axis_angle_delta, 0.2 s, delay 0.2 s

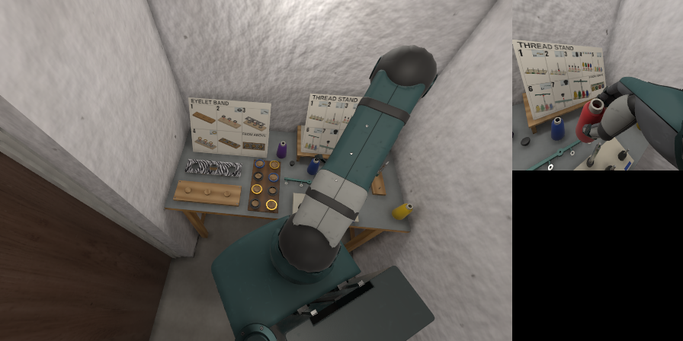R 310 -357 294, 49 -9 -87, 2 -99 11, 39, tips 15 19 124, 21 73 125, 4 73 125. Base. Camera 1 143 1073, 46 -23 -86, -44 -90 0

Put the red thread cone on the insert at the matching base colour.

position: -9.1 -1.2 -3.5; rotation: 0.38 0.21 -0.90 12.8; gripper: 2.4; thumb: 0.1 1.6 -0.3; index: -0.1 -1.0 -0.2; middle: 0.0 -0.5 -0.1
base: 0.0 0.0 0.0
